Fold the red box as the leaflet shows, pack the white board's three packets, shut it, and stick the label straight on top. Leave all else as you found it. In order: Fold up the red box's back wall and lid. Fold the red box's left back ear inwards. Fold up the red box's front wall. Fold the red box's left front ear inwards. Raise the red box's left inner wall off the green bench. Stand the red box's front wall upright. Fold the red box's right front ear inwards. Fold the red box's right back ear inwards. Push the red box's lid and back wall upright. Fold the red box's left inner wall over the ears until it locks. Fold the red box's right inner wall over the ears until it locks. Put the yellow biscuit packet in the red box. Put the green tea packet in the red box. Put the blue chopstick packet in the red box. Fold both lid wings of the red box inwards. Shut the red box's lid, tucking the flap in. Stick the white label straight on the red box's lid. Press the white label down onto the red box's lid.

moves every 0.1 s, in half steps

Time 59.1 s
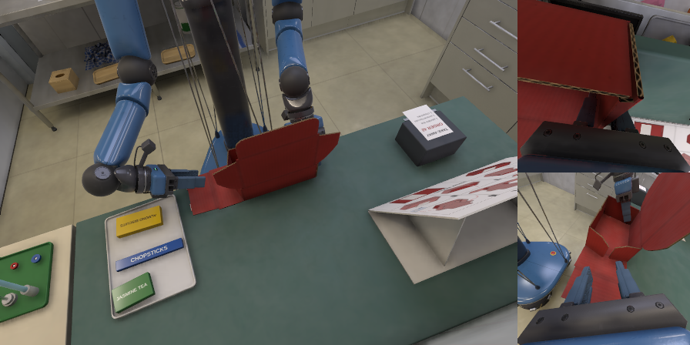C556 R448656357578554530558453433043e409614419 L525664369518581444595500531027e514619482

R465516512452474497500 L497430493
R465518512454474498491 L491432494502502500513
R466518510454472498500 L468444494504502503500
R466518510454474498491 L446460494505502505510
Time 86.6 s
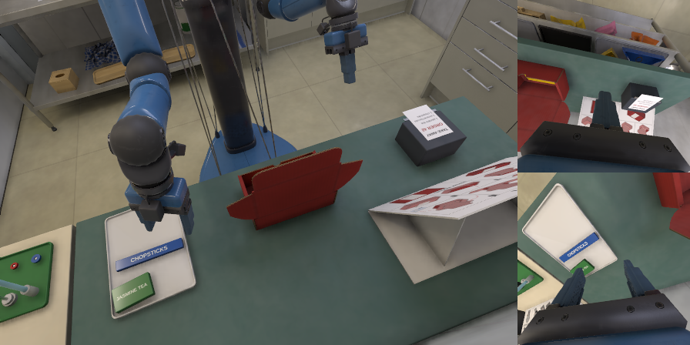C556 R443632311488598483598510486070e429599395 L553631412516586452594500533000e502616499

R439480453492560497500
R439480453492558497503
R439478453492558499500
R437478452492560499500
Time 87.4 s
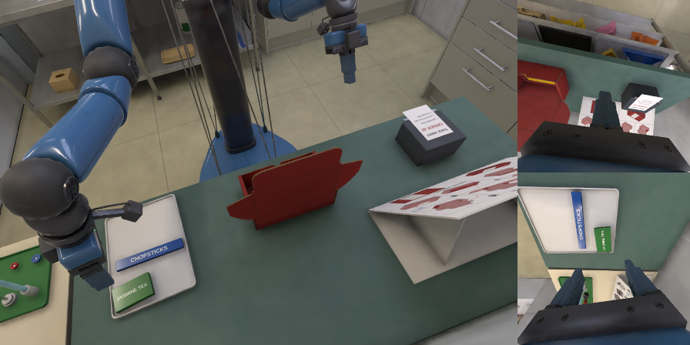C556 R417623290479597488550501414073e421583376 L553631412516586452594500533000e502616499

R477492484498522500500
hold
R502498500
hold
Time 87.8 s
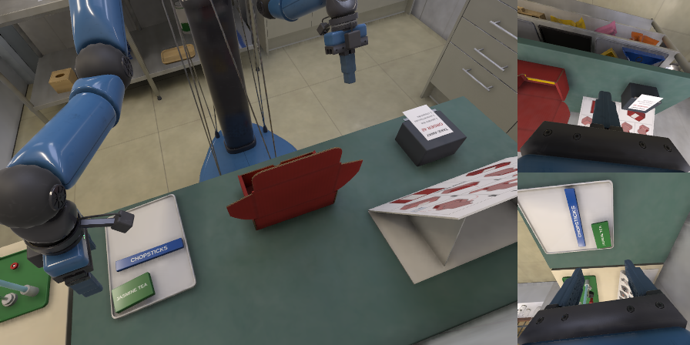C556 R415623289478597489545500411073e420580373 L553631412516586452594500533000e502616499

hold
R500504500 L500502500
R500514500e500516502 L500514500e500512500
R500528502e500532502 L500528500e500530500
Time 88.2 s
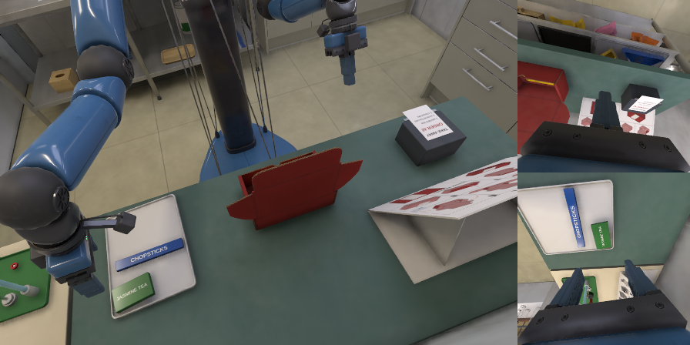C556 R415625289478597489545500411073e420581374 L553634412516586452594500533000e502617499

R500540502e500544502 L500540500e500540500
R500550500e500546502 L500550500e497542504
R500552498e500546502 L500552500e497542504
R500548500e500546502 L500548500e498542502
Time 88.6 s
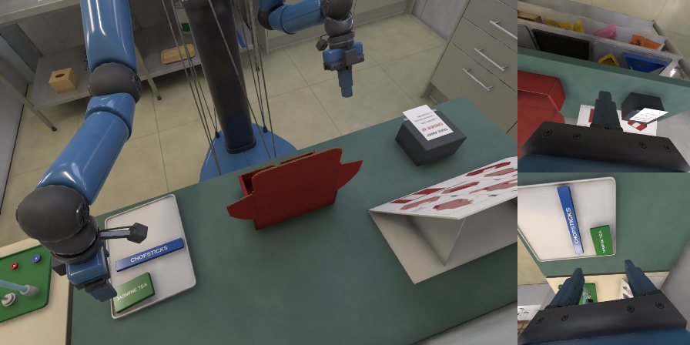C556 R415636289478597489545500411073e420590374 L553645412516586452594500533000e502626500

R500540500e500544502 L500540502e500542500
R500540502e500544502 L500540502e500542500
R500540500e500544502 L500540500e500542500
R500542500e500544502 L500540500e500542500
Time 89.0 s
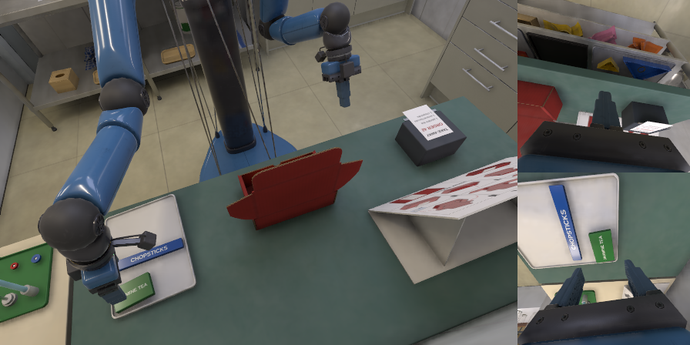C556 R415645289478597489545500411073e420600374 L553654412516586452594500533000e502636500

R500540500e500544500 L500540500e500542498
R500534500e500542500 L500536500e503542496
R500524500e500538500 L500524500e505540495
R500510500 L500510500
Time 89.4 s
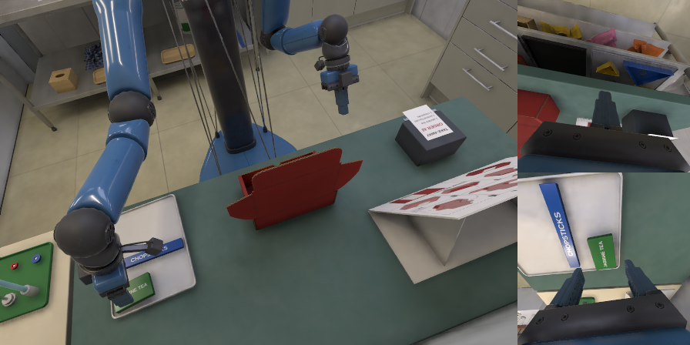C556 R415652289478597489545500411073e420609374 L553661412517586452594500533000e502645499

hold
hold
hold
hold
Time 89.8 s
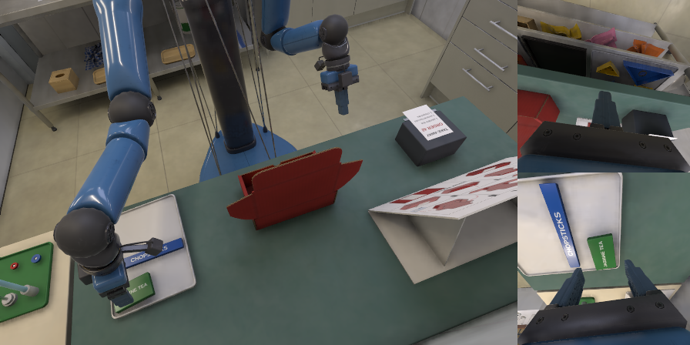C556 R415652289478597489545500411073e420609373 L553660412516586452594500533000e503646499

R496534499498500500500
R492562497
R490564498
R492548497
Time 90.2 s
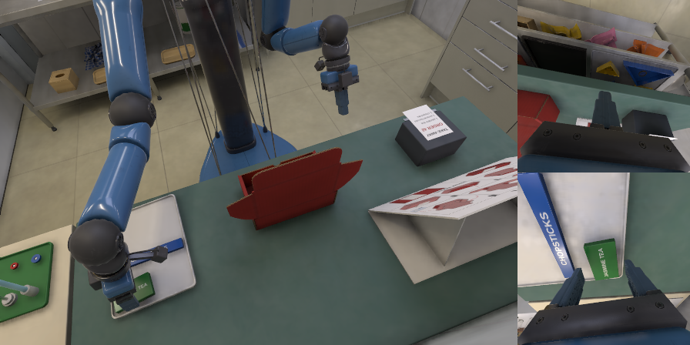C556 R414663288478597489545500411073e419610374 L553661412516586452594500533000e503646499

R496536499
R500524500
R500512500
R500504500
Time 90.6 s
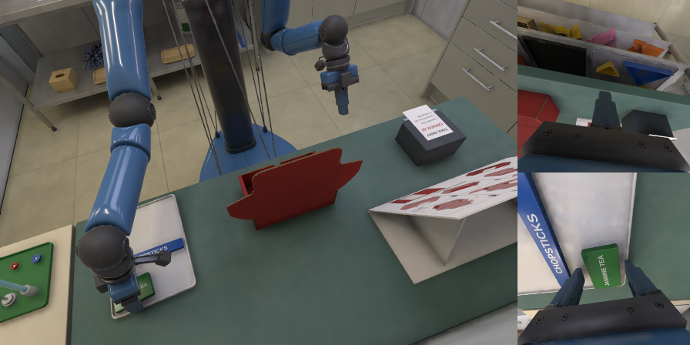C556 R413668288478597488545500411073e419611375 L553661412516586452594500533000e503646499

hold
R500500500500500500496
hold
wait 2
R500498500500500500496
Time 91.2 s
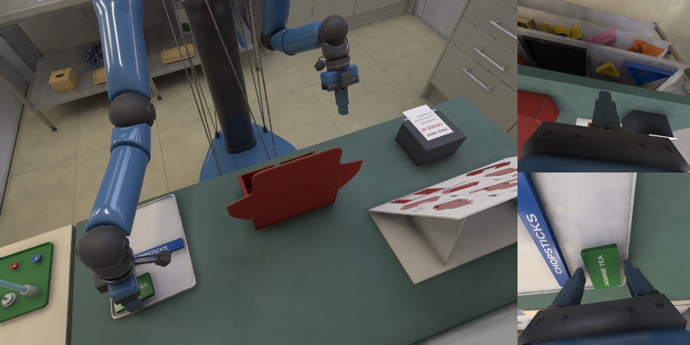C556 R413668288478597489545500411069e419611375 L553661412516586452594500533000e503646499

hold
R500500502500500500496
R500500502
R500500500500500500496
